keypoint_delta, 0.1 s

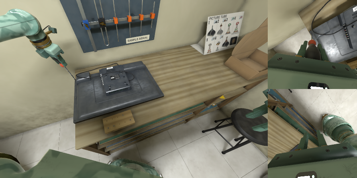R 370 296 101, -1 100 0, -20 0 -98, 30. L -404 344 446, -4 98 18, 92 10 -38, 35. Base. Head 11 53. Camera 1264, 0 80 61, 100 0 0

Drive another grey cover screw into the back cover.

R500500501499500500499500500 L498505503463498500541504490 B500500500
